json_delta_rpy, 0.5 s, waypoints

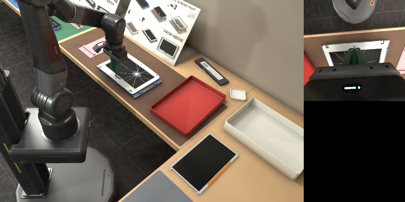R 290 216 81, -1 -1 -100, -67 74 0, 17. Base. Camera 370 -765 900, 7 69 -72, 100 -4 5

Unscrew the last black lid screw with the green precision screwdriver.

{"arm": {"position": {"x": 0.1, "y": -0.3, "z": -4.0}, "rotation": {"roll": 0.0, "pitch": 0.0, "yaw": 0.3}, "grip": 0.07}, "base": {"forward": 0.4, "left": -0.4, "turn_left": 0.0}}
